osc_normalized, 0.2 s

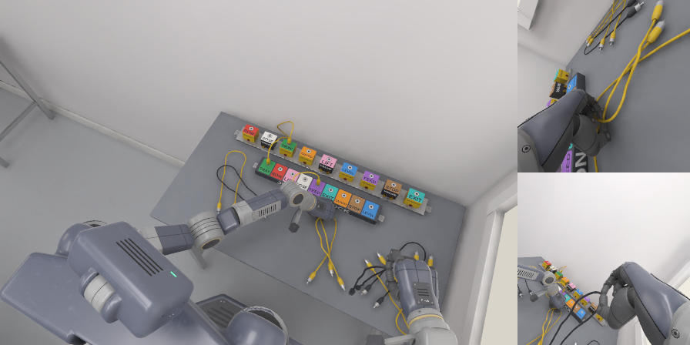R 335 -400 472, 42 30 -86, 81 29 50, 0, tips 17 38 107, 19 50 108, 7 45 63, -10 43 55, -22 42 50. L 579 -212 -3, 20 4 -98, -21 98 0, 0, tips 17 -38 105, 20 -51 106, 7 -45 63, -10 -43 56, -22 -42 51. Base. Camera 49 -261 1236, 42 24 -87, 45 -89 -3

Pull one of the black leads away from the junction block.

[0.000, 0.000, 0.000, 0.000, 0.000, 0.000, 1.00, 0.000, 0.000, 0.000, 0.000, 0.000, 0.000, 0.000, 0.000, 0.000, 0.000, 0.000, 0.000, 0.000, 0.000, 0.000, 0.000, 0.000, 0.000, 0.000, 0.000, 0.000, 1.00, 0.000, 0.000, 0.000, 0.000, 0.000, 0.000, 0.000, 0.000, 0.000, 0.000, 0.000, 0.000, 0.000, 0.000, 0.000, 0.000, 0.000, 0.000]
